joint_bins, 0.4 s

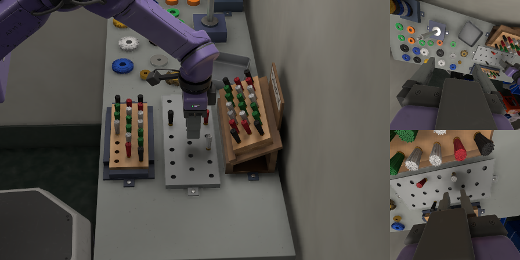R joints 136 4 13 96 -4 -50 36, 528 -188 77, -1 -1 -100, -6 -100 1, 27. L joints 140 2 21 54 19 -107 50, 603 159 338, 0 0 -100, 0 -100 0, 94. Torso joints 688. Base. Camera 377 -1230 1082, 11 71 -69, 99 -12 3

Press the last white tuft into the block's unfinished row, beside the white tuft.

111 128 127 108 129 125 124 74 129 128 128 130 128 129 128 255 128 128 128 128
